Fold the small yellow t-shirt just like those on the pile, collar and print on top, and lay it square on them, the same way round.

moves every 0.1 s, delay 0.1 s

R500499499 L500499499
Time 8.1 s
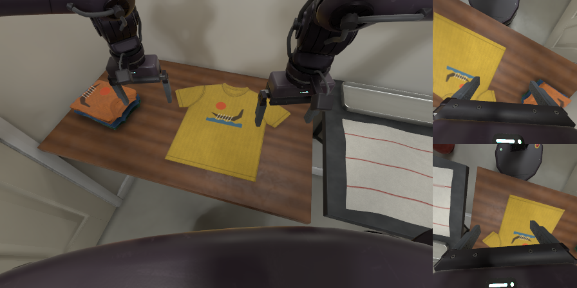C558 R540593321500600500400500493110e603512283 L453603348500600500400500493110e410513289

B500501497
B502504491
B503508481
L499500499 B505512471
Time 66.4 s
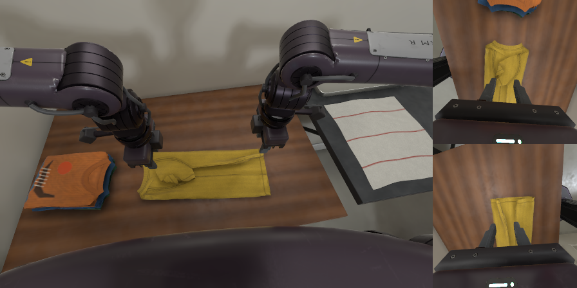C558 R533618321499600509504509401039e602538297 L458618310499600510495490599039e393524282

R501502502500499499495e497495502 L500502501500501499495
R501504504e496493502 L501504503
R501506506500500500489e497494501 L501506505500500500489
R503508509e496495501 L501509507
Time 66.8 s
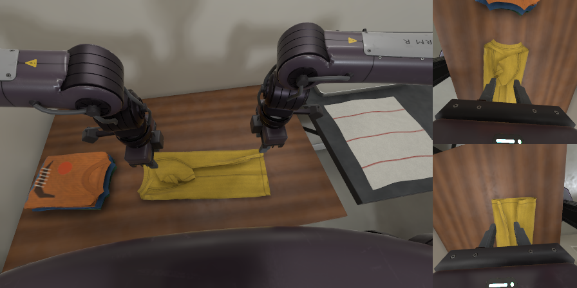C558 R533620324500600509505509401033e602536297 L459620312500600509495491599039e394526283

R504510511500500500487e495493502 L502510508500500500481
R503512511e496493502 L503512509
R503512511500500500491e494494503 L503512509500500500492
R503512512e495500504 L502513508
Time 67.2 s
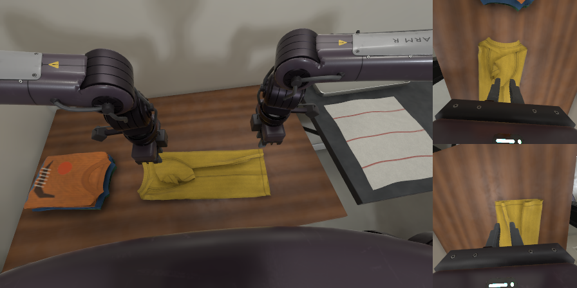C558 R535626329500600509505509401011e600533298 L460626316500600509495491600011e396528287

R503512512501500500495e496504504 L502513508501500500495
R503513511 L502513508
R504514510500500500495 L502513508500500500495
R503514510 L502514507500500500500
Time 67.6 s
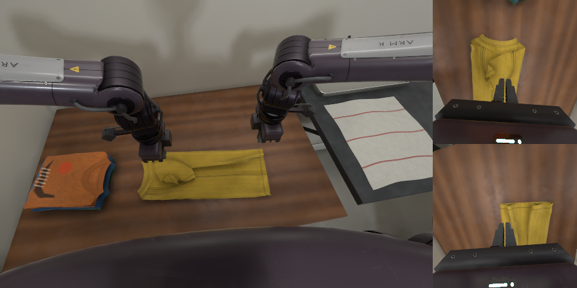C558 R536632334500600509506509401000e598535299 L461632320500600509495491599000e399531290

R503514509501500500500 L503515506
R503515508 L503515505
R503516507 L502515505
R502516507 L502516504
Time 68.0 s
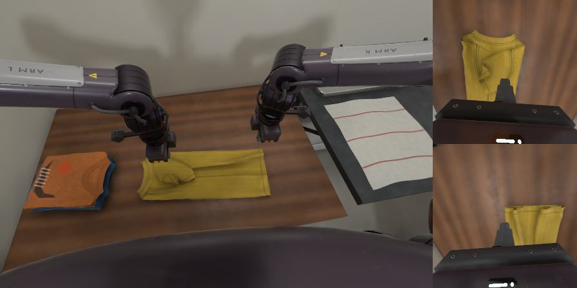C558 R538639338500600509505509401000e597539301 L462639323500600509495491599000e402535293

R501516505 L502516503501500500500
R502517502501500500500 L502517501
R502518500 L502517500501500500500e507508506
R502517498502500500500 L502517498
